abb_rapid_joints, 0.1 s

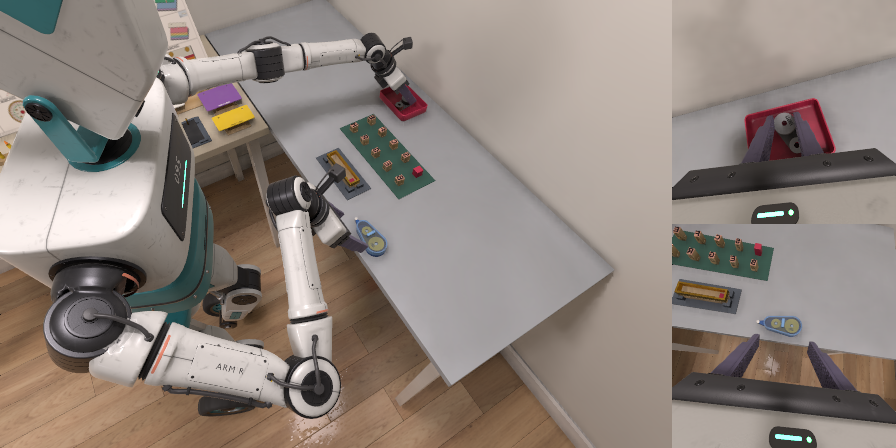R joints 62 19 -70 120 -138 99 62, 440 9 116, 46 19 -87, 39 -92 1, 90. L joints 67 37 -54 28 -120 47 3, 722 539 28, 57 16 -81, 26 -96 0, 36. Torso joints 349. Base. Camera 344 -427 866, 8 52 -85, 99 -14 0
T_ROB_R: MoveAbsJ [61.6,18.8,-69.9,120.3,-137.9,99.1,62.0], vmax, fine, tool0;
T_ROB_R: g_MoveTo 89.8;
T_ROB_L: MoveAbsJ [66.5,36.7,-53.6,27.8,-119.6,47.4,2.8], vmax, fine, tool0;
T_ROB_L: g_MoveTo 36.2;
Set_torso [349.4];
Set_base [0.0,0.0,0.0];

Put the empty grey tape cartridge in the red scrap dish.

T_ROB_L: MoveAbsJ [66.5,36.8,-53.6,28.1,-119.7,47.5,3.1], vmax, fine, tool0;
T_ROB_L: g_MoveTo 54.2;
Set_base [-0.1,0.0,0.0];
